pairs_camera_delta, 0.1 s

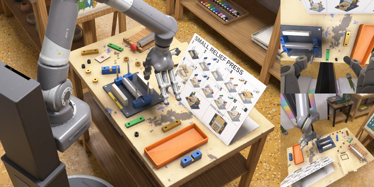R 62 -39 1629, -12 75 65, 53 60 -60, 99, tips 0 -62 176, 30 124 157, 0 60 178, -30 125 157. Base. Camera 1305, 0 -71 -71

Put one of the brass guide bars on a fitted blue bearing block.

position x=+18 y=+22 z=-8 rotation rx=+0.6 ry=+14.5 rz=+11.7 grip=+1 thumb thumb_x=+0 thumb_y=+0 thumb_z=+0 index index_x=+0 index_y=+0 index_z=+0 middle middle_x=+0 middle_y=+0 middle_z=+0 ring ring_x=+0 ring_y=-1 ring_z=+0 | base forward=+0 left=+0 turn_left=+0.0
